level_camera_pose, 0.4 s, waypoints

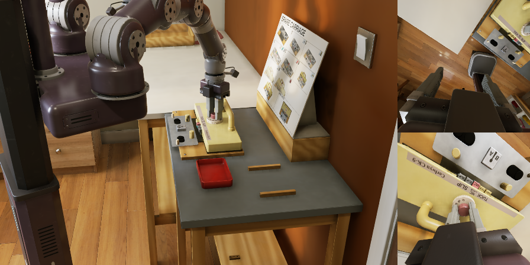R 48 618 1384, 0 100 1, -74 0 67, 26. L -233 408 1529, 0 100 0, 52 0 -85, 94. Base. Camera 688, -1 45 90, 100 1 0
R512654596500600501426500567026 L442602632500600500552500415094 B500500500

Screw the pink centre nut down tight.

R512654596500600500434500575020
